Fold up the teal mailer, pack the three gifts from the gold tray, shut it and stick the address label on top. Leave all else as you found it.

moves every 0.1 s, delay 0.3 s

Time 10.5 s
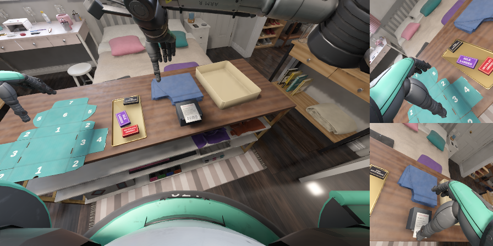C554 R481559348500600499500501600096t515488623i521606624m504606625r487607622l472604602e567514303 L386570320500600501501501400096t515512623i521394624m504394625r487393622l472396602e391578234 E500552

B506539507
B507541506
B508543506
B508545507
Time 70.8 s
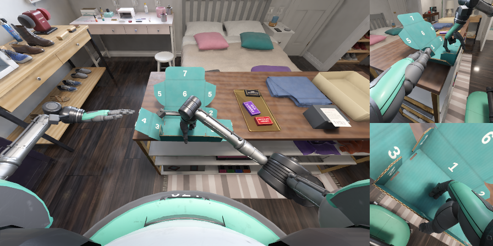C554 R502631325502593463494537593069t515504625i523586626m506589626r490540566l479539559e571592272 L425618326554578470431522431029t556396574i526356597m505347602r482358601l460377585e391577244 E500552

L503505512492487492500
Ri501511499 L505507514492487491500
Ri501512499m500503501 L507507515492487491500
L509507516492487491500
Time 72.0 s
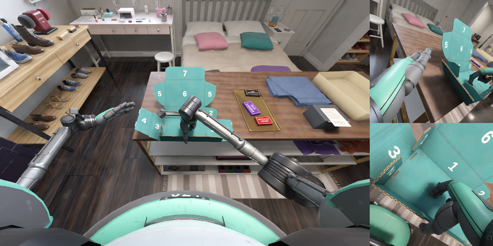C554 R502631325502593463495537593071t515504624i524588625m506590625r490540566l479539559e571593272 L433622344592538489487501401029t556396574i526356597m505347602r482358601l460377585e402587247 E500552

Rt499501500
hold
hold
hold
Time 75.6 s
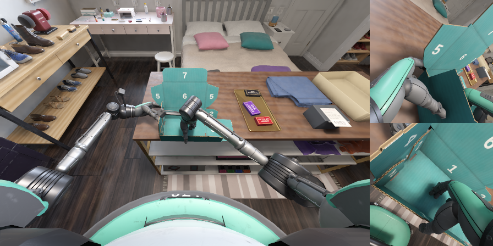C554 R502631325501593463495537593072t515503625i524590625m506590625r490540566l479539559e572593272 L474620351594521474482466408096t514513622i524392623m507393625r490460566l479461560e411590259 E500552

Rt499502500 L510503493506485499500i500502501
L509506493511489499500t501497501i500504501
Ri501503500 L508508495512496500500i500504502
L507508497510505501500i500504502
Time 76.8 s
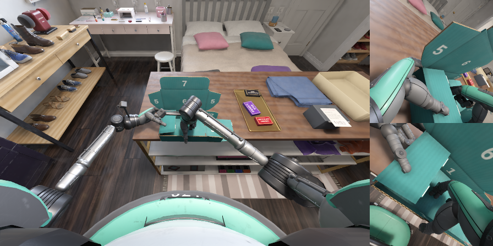C554 R502631325501593463495537593071t515504625i524590625m506590625r490540566l479539559e571593272 L478622347597519483487480403096t521511624i524395625m507393625r490460566l479461560e413594250 E500552

Lt489501499i499502500
Rt500501499 Lt488501499
Lt488502499i499501500
Lt488502498i500502501
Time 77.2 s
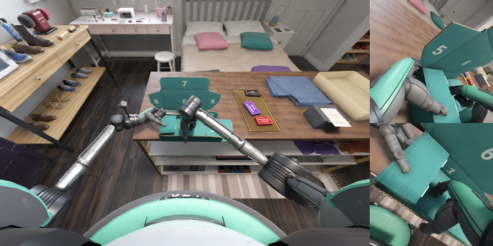C554 R502631325501593463495537593071t515504625i524590625m506590625r490540566l479539559e572593272 L478622347597519483487480403096t519511623i524396625m507393625r490460566l479461560e413594250 E500552

Lt488502498
Lt488502498i500502501
Rt500499500 Lt489502498i500500499r499500500
Rt500499501 Li500499499
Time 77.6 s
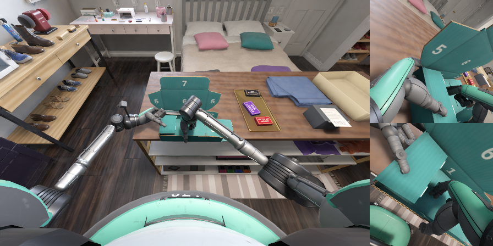C554 R502631325501593463495537593070t515505624i524590625m506590625r490540566l479539559e572593272 L479622347597520483487480403096t516511623i524397625m507393625r490460566l479461560e413594250 E500552

Lt490503498
Li500502501
R503510496497500498500 L502503499i499504502
R503509497503502498500 Li499506502
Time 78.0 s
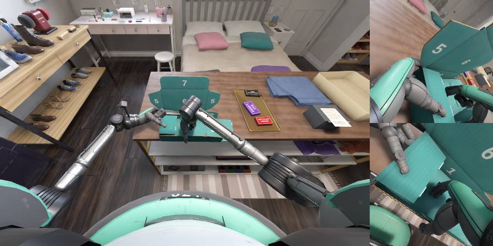C554 R502631325501593463495537593072t515503624i524590625m506590625r490540566l479539559e572593272 L479623347597520483487479403096t515511623i524396624m507393625r490460566l479461560e413594250 E500552

R503507497510503499500 Li499506502
R503504499514503500500 Lt490503498i500504501
R502499501515503501500 Li500504501r500499501
R500493502515502504500 Li500502500
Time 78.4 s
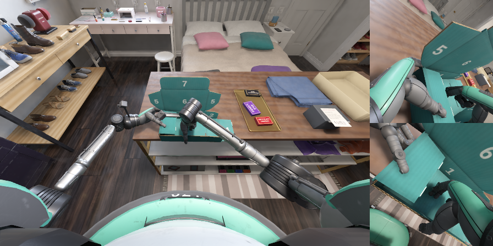C554 R502632325500596472497528596071t515504625i524588625m506590625r490540566l479539559e574594269 L479622347597520483487479403096t515512623i523399626m507393625r490460566l478461560e413594250 E500552

R499488503516502506500i500498500e516500490 Lt492501499r501499501
R498486501516502507500 Lt493500499i500499500
R498485499517501506500t499501500i500497500
R497486497517502506500 Lt493500499
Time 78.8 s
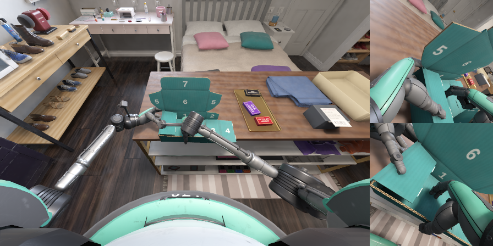C554 R502630326495600492499508600073t516503625i524593625m506590625r490540566l479539559e578595265 L479622347597520483487479403096t513514622i523401626m507393625r490460566l478461560e413594250 E500552

R496487496517502506500 Lt494500499i500502500
R495488496517502506500
R493489497516502505500t500499500i500503500m500503500 Lt493499499i499503501r499501500
R483493499510502505500t501493500i500509500m500509500 Li499503501
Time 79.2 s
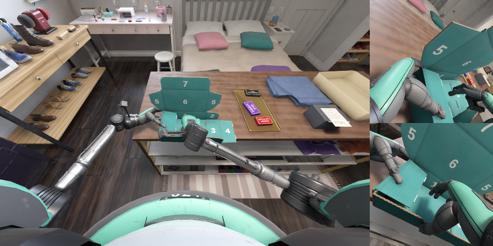C554 R500623327485597521503479598073t514502624i524590625m506590625r490540566l479539559e585595257 L479622347596520483487480403096t513514622i523399626m507393625r491459567l479461560e413594250 E500552

R473498502503501505500t501486499i500514500m500514501e480506504 Lr499501499
R475503505495499504500t502485497i500513499m500513500 Lt493498500i500502500
R484507506490498503500t501491498 Li500499499
R493511506489497503500t500498500
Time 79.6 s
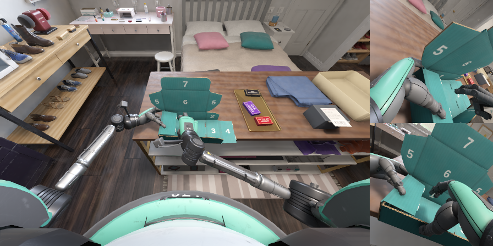C554 R493620327478591536508465593089t514495624i524599625m506598625r490540566l479539559e581598255 L479622347596520483487480403096t513514622i523402626m507393625r490460566l479461560e413594250 E500552

R497516506489497503500t500502501 Lt494497500i500499500
R497520506491497503500 L500502500501497500500t495497500r501500500
R494523505494498503500t500502501 L501502500501495500500i500502501
R490522504496499501500 L501501500501494500500t496498500r501499500
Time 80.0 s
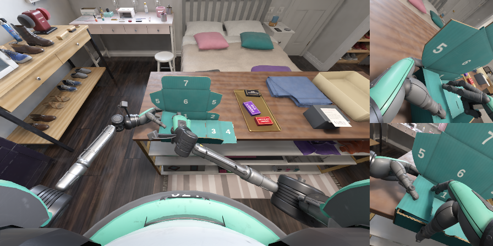C554 R488625329473594521506480598096t515486622i524605625m506606625r490540566l479539559e577598258 L479623347596520482486480403096t512513622i523400625m507393625r489460566l478461560e413594250 E500552

R487520503t500505502 L502500501501494500500t497499500i500504501
R487516502499500498500 L502500501501493500500
R488511501500500498500t500506502e489501505 L503499501501493500500t499500500
R490506501500500498500 L503499500501494500500t501500500i501504501
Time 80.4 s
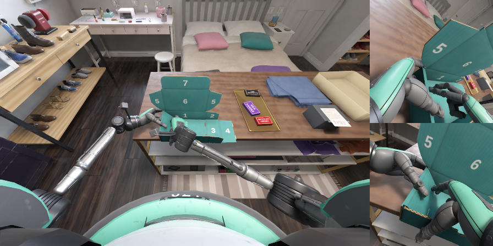C554 R484632330470594514504486599096t515485622i524606624m506606625r490540566l479539559e573599259 L479622347598520490494480402096t510511623i523400626m507393625r491460566l479461560e412595247 E500552

R491504501 L504499499501494500500r499501499
R491503501t501504501 L504499499t505501500
R490502500i503498501 Lt505501500i500504501
R489501500i503498501 Li499504501
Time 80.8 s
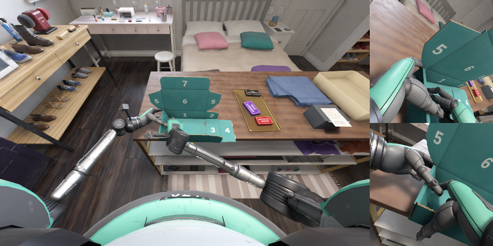C554 R480634330472595515504485599096t514488623i522607624m506606625r490540566l479539559e570599260 L479622348598520499503480402096t509511623i523401626m507393625r491459567l479461560e412595245 E500552

R489501500i506497501 Lt502501500i499504501
R491502500t500499500i508498501 Li499504501
R493502499i510497501
Rt501499500i511497502
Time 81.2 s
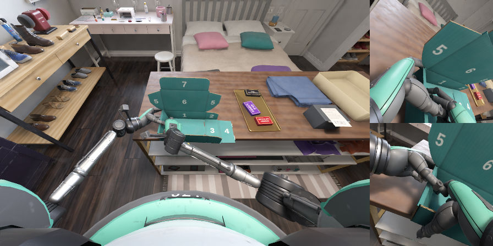C554 R478634330473595516506485599096t515491624i517607623m505606625r490540566l479539559e567599260 L479622348598521501506480402096t514512623i524401626m507393625r490459566l479461560e411595243 E500552

Rt501500500i512496502
Ri512495502 Li499505501
Ri513495502 Li498505501r500501499
Ri513495502
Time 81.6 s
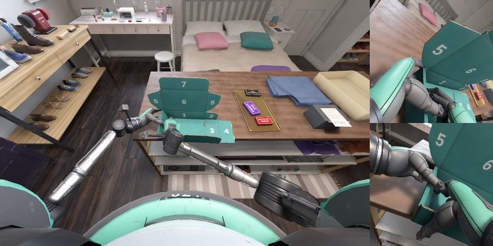C554 R478634330473595517507485599096t515488623i517608623m505606625r490540566l479539559e566599260 L479622349598521502506480402096t515513623i524401626m507393625r490459566l479461560e411595243 E500552

Ri514494502
Rt499500500
Ri514494502
Ri512494502 Lr499501500
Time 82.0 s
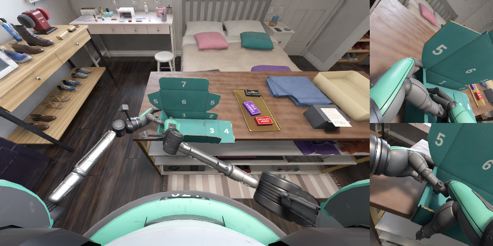C554 R478634330474595517507485599096t516488623i519607624m506606625r490540566l479539559e566599260 L479622349598521502506481402096t515513623i523403626m507393625r490460566l479461560e411595243 E500552

Ri513494502
R492500499t500502500i513493502 L509499497
R491500499i514493502
Rt500503501
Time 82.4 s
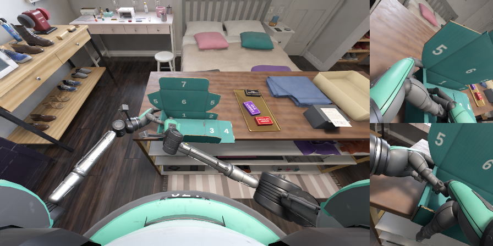C554 R478634330474595517507485599096t515486622i521607624m506606625r490540566l479539559e566599260 L479622349598521502506481402096t515513623i523403626m507393625r490460566l479461560e411595243 E500552

L509499498
R494499499 Lt501499501i500503501
Rt501505501 Lt502498501
Ri507494501
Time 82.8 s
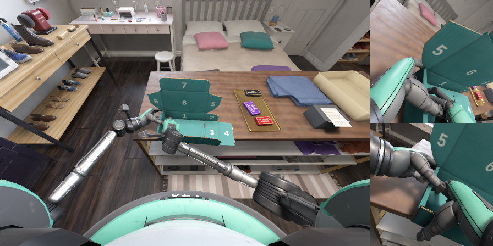C554 R477634330473595516507485599096t514485622i528606624m506606625r490540566l479539559e566599260 L479622348598521501506481402096t514513622i523404626m507393625r490460565l478461560e411595243 E500552

Rt501506501i506494501 Lt503496501i500503500
Lr500500501
Ri505496501 Lt502497501
Ri504496501 Lr501500501
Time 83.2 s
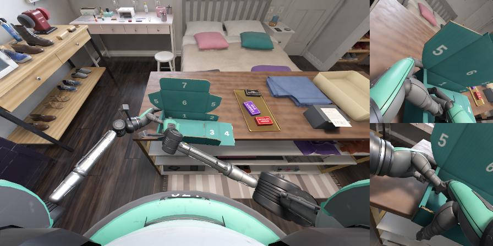C554 R477634330473595516507485599096t515490623i527605624m506606625r490540566l479539559e566599260 L479622348598521501505481402096t515513623i523403627m507393625r490460565l478461560e411595243 E500552

hold
R493499499i504496501 L508500498t502498500
R492498499i504497501 L509500498
R492498499
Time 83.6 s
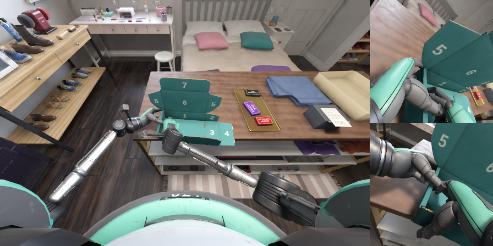C554 R477634330473595516506485599096t516492623i526605624m506606625r490540566l479539559e566599260 L479622348598521501505481402096t515512623i523404626m507393625r490460566l478461560e412595243 E500552

Ri505496501 Li500502501
R493499499 Lt501497501
Ri506495501
Ri507494501 Li499504501
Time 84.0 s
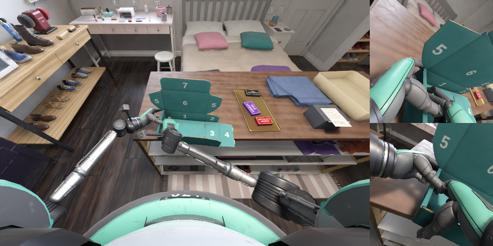C554 R476634330473595516506486599096t515491623i523604625m506606625r490540566l479539559e565599261 L480622348598521501505481402096t516511623i523404626m507393625r490460565l479461560e412595243 E500552

Ri507493502 Lr500500502
Ri507491502
Ri507489503 Li500503501r500500503
Rt501501500 Lt501497501
Ri507489503 Lr499500503
R492498498i507488503 L509500498i500504501
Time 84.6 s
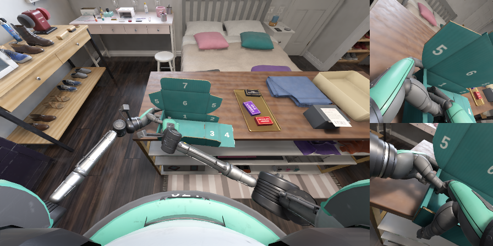C554 R476634330473595516507485599096t515491623i523604624m506606625r490540566l479539559e565599261 L480622348598521501505481402096t516510623i523403626m507393625r490460565l479461560e412595243 E500552

R491498498t500501501i507488503 L510500498t501497500i500505501
hold
Lr500500504
R492498498t501503501 Lt501499500
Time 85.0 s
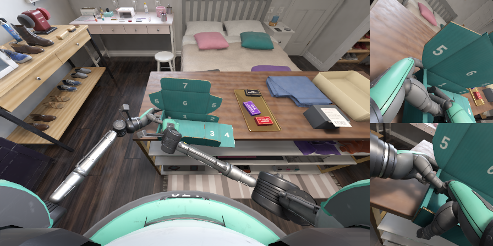C554 R476634330473595516507485599096t516492623i522603625m506606625r490540566l479539559e565599261 L480622348598521501505481402096t515511623i523401626m507393625r490460565l478461560e412595243 E500552

Ri508488502
Lt502499500
Rt501502500 Li499502500
Ri509488502
Ri509488503
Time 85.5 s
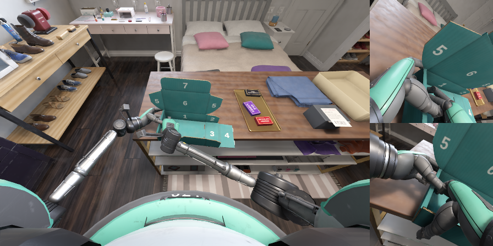C554 R476634330473595516507485599096t515490623i522602625m506606625r490540566l479539559e564599261 L480622348598521501505481402096t515509623i523403627m507393625r490460565l478461560e412595244 E500552

Rt500501500i509487503 Lr500500505
Rt500501501i509488503 L510502497i500501501
L510506497
R492499498i510489502 L510510497
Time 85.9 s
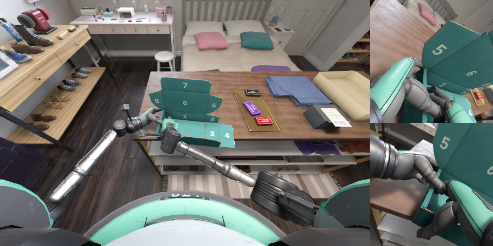C554 R476633330473595516507485599096t516492623i522601626m506606625r490540566l479539559e564599261 L480622348598521501505481402095t516508623i522403626m507393625r490460565l478461560e411595244 E500552

R492500498t501503501 L510513497i500502500
R492501499t501503500i510490501 L510515497i500502500
R492501499i510490502 Lt499499500i499501500
Lt495499500r500499506
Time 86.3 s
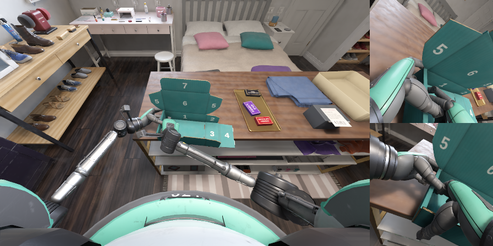C554 R476634330474595516508485599096t515490623i522601626m506606625r490540566l479539559e564599261 L480623349598521502506482402096t518509622i524400626m507393625r490460565l478461560e413596244 E500552

Rt500501500i510489502 Lt493499500
Rt500501501 Lt492498500
Ri511488502 Lt491498500
Lt491498500
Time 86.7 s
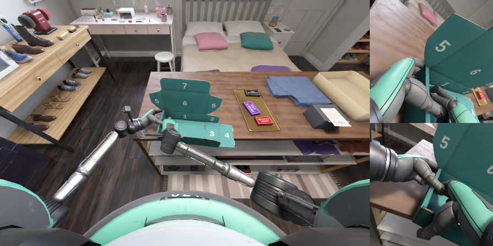C554 R476634330474595516508485599096t516492623i523601625m506606625r490540566l479539559e564599261 L480625349598522501506481402096t521509622i523401626m507393625r490460565l478461560e413596244 E500552

Lt490498500
Lt490498500
Rt500502500 Lt489498500r500499507
Lt489497500
Lt488497500
hold
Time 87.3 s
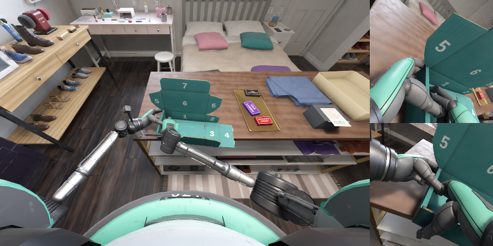C554 R476634330474595517508485599096t516491623i523602625m506606625r490540566l479539559e564599261 L480625349598522501506480402096t519510622i523401626m507393625r490460565l478461560e413595245 E500552

Lt488497499
Lt487496499i500501500
hold
Lt487497499
Ri511488502 Li500501500r499499507
Li499500500
Rt499501500 Li500494499
Li501493499
Li501494499
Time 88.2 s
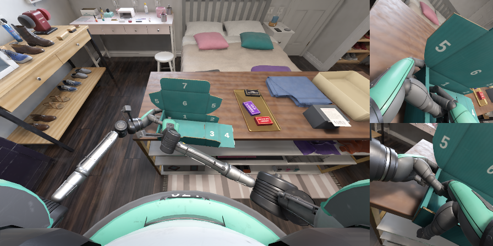C554 R476634331474595517508485599096t516492623i523601625m506606625r490540566l479539559e564599261 L480624349597522502506479402096t517509622i523402626m507393625r490460565l478461560e412595245 E500552

Lt486497499i501498499r500499508
hold
Li500499500
hold
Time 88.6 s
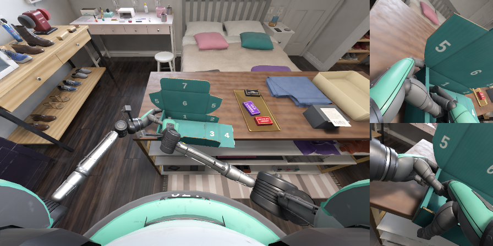C554 R476634331474595517508485599096t515493623i523601625m506606625r490540566l479539559e564599261 L480624349597522502507479402096t516509622i524394624m507393625r490460565l478461560e412595245 E500552

Rt500500501 Lr500500508
Lt486497499i500501500
hold
Rt501503500 Lt485496499
Rt501502500
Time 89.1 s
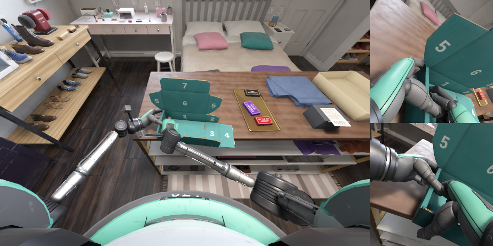C554 R476634331474595517508485599096t515491623i523602625m506606625r490540566l479539559e564599261 L480624349597522502507479402096t516509622i524393624m507393625r490460565l478461560e412595245 E500552

Lr501500508
Rt501502500 Li500501501
Rt500502501 Lt485496499
Li500500501
Ri511488502 Lt486496499
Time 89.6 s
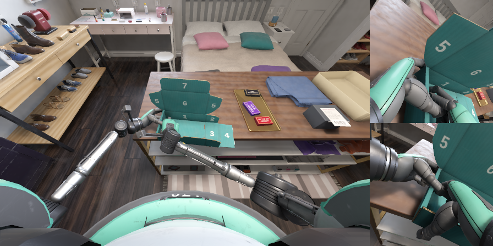C554 R476634331474595517508485599096t516491623i523602625m506606625r490540566l479539559e564599261 L480624349597522502507479402096t515509622i524394624m507393625r491460565l478461560e412595245 E500552

L510508497
hold
Lt487496500r499500508
Rt500502500
Rt500501500 Lt488496500
Rt500501500 Lt489495500
hold
Lt489494500
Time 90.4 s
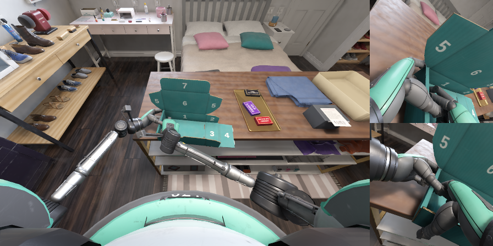C554 R476634331474595517508485599096t516492623i523602625m506606625r490540566l479539559e564599261 L480624349597522502507479402096t515512622i524394624m507393625r490461565l478461560e412595245 E500552

Lt490494500i499500500r500499507
Lt491495500
Lt493495500
Lt496495501
Lt498495501i500501500
Lt501496501i501501500
Lt499495501
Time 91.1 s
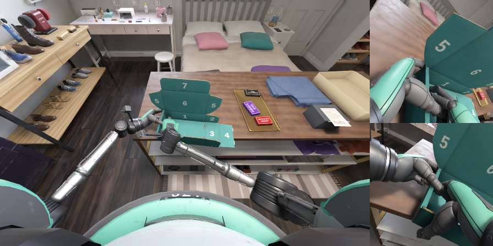C554 R476634331474595516508485599096t516492623i523602625m506606625r490540566l479539559e564599261 L480625349597523502507480402096t513512622i523393624m507393625r490460565l478461560e412595244 E500552

Lt501496501
Lt498495501i500501500
Lt499496501r500500508
Lt497495501i499501500
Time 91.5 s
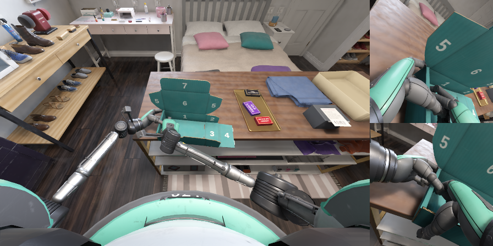C554 R476634330474595517508485599096t516492623i523601625m506606625r490540566l479539559e564599261 L480625349597522502506481402096t515512622i524394624m507393625r490460565l478461560e413596244 E500552

Lt499496501
Lt500495501
Lt498495501
hold
Rt499500500 Li499500500
hold
Lr500499507
Li499500500
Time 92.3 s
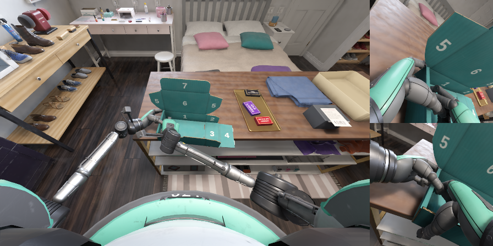C554 R476634330474595517508485599096t515492623i523601625m506606625r490540566l479539559e564599261 L480625349598522502506481402096t515512621i524394624m507393625r490461565l478461560e413596244 E500552

hold
Lr499499507
hold
Li499501500
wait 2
Lr500498507
Rt501500500
hold
Li500500499
hold
Rt499500500
Ri512488502 Li500499499
hold
Li500498499
R496497498 L510507497
R500494497i511488502 L510509497r499499508
R504490496498495499500 Li500498498
R506487495496497498500 Li500497498
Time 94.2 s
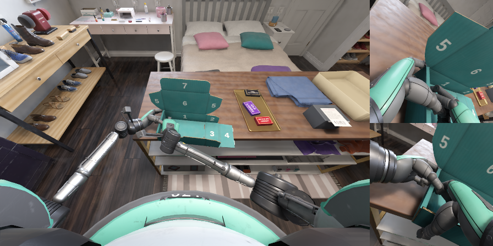C554 R476634330474595517508485599096t516492623i524601625m506606625r490540566l479539559e564599261 L480625349598522502506481402096t515512621i524394624m507393625r490460565l479461560e413596244 E500552

R508483496494499494500i507493501
R510480497492502491500t499498500i505497500e494494514 L505505499r500499505
R513477497492503489500t500497500i502501500 L502497502t496497501i500498499r500499504
R517473497493502489500t500497500i499504499 L498487505t494497501i500499500r500499503
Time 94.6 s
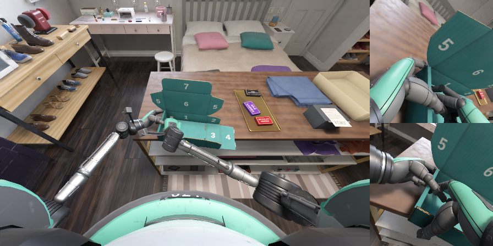C554 R480631329477597512508490599092t515492623i531591627m506606625r490540566l479539559e565599262 L481626348598522501506480402096t519512622i524395624m507393625r489460569l478461560e414596244 E500552

R522467497495501489500t500498500i494513498 L490483508501503499500t497498500
R526462496497500490500i493514497 L481486508501506500500t500502501r500500497
R534470493499494495500i493511497 L472492508501511501500t504504500r501501496
R543482490499488499500i494505498e547496492 L464497508500514502500t501504500r501501496
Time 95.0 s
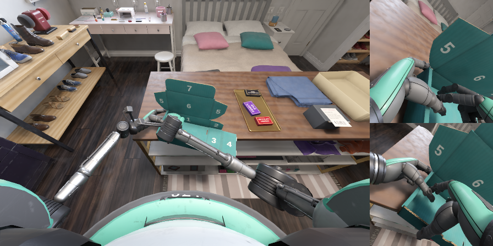C554 R486622327490600503510498599095t515489623i534591627m506606625r490540566l479539559e563597266 L482623349598521501505480402096t515509623i523396625m507393625r489459573l478461560e413596244 E500552

R549489489499485502500e558493484 L461499508500515502500r500500497
R549490489499485503500 L462498505500515502500t498494501i500505501m500503500r500500496
R549490488500485503500 L476495490500510501500t499488501i500511501m500508500
R547491487500484503500 L491493472t500485501i500514501m500512500
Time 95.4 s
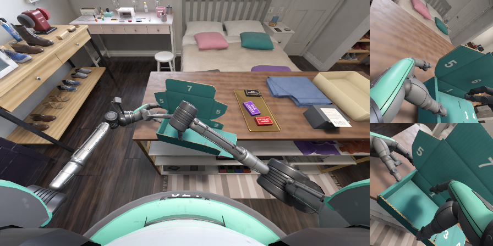C554 R503609324498600500499500600096t515488623i525602626m506606625r490540566l479539559e580594265 L468620352596522484488480403096t516512623i524394624m507393625r490460570l479461560e410591255 E500552

R543493485497485503500 L500492462t500495500i500511500m500512500e479498465
R538495485494486503500 L502490463t500495500i500505500m500505500
R534499483491486503500 L506492476502500506500t500498500i500502500m500505500
R532503481490487504500 L509493491505500513500t500493500i500502500m500501500
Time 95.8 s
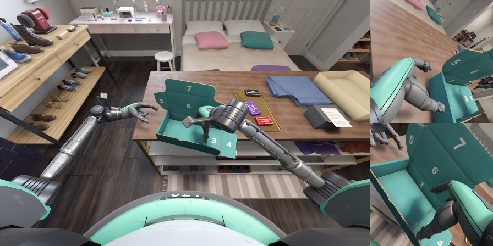C554 R521606319494600499478500598096t515488623i523602626m506606625r490540566l479539559e599588255 L459618346593523473477480405083t515501624i524405625m506400625r490460566l479461560e406589253 E500552

R533506477490488505500 L511492498506500516500t500499500i500501500m500502500
R534508473491488505500 L512492498506500515500m500502500
R529507474493489504500 L510493498506500513500
R522505479495492502500e516456483 L507494498505500511500
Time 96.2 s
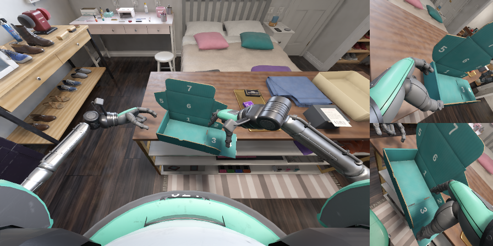C554 R538606310490598484456510589096t515488623i523602626m506606625r490540566l479539559e621567241 L462614336589537475480482404070t515495624i523411625m506408625r490460566l479461560e396584243 E500552

R518505482496493501500e504488478 L506495499504499509500
R521506480495493502500e492518467 L507496499504499510500
R529508475492490503500e489524461 L510494498505500513500
R528507475491490503500e490516472 L512492497507500516500
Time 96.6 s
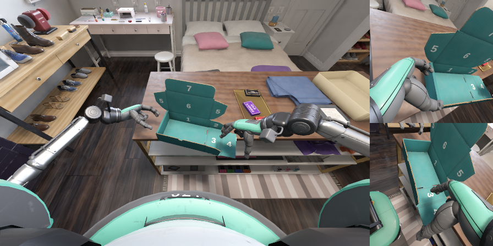C554 R550608300488596474443515581096t515488623i523602626m506606625r490540566l479539559e629551231 L466612335581555478483486402070t515496624i523411625m506410625r490460566l479461560e392579243 E500552

R516504486495494501500 L513493497507499516500
L512493498507499516500
L512495499507500517500
L513496499507500517500
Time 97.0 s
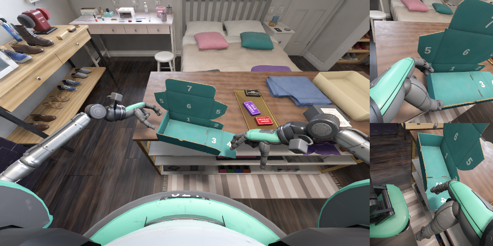C554 R560611290488592464433519571096t515488623i523602626m506606625r490540566l479539559e625558219 L470610335568572484486491401070t515496624i523411625m506410625r490460566l479461560e390576246 E500552

R501500500499500500500 L514497499506500516500
L517498499505500517500
L520500500504500518500
L522502500503500518500
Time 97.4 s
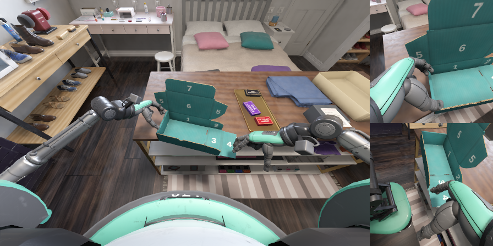C554 R561611289489592463432520571096t515488623i523602626m506606625r490540566l479539559e625558219 L475609334548587493488498401070t515496624i523411625m506410625r490460566l479461560e393578251 E500552

L523505500502500517500
L523507501502500517500
L524508501503500518500
L520506501502500515500
